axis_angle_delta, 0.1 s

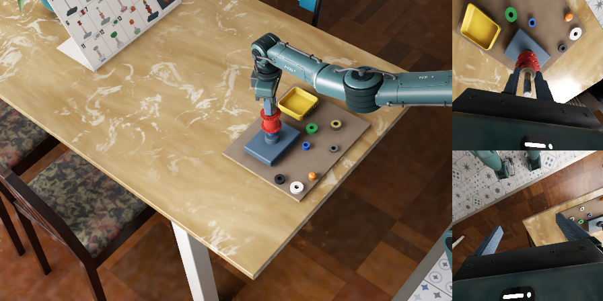R 286 40 364, 0 0 -100, 0 100 0, 110. L 567 478 176, 0 1 -100, -61 80 0, 31. Camera -449 1240 1573, 54 -32 -78, -60 -79 -9

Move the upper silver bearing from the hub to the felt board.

right position: 0.0 0.0 0.0
left position: 0.0 0.0 3.5; rotation: -0.40 0.86 0.32 0.1; gripper: 0.1
